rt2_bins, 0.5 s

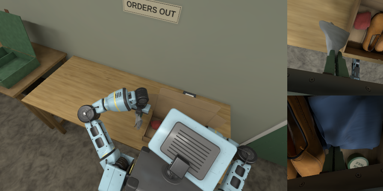R 451 -83 32, 1 -4 -100, 8 -100 4, 2. L 420 262 261, 0 0 -100, 0 -100 0, 4. Base. Camera -15 126 1071, 58 17 -79, 35 -93 6

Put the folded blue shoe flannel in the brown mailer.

0 127 130 133 128 128 128 218 128 128 128 128 128 128 246 128 128 128
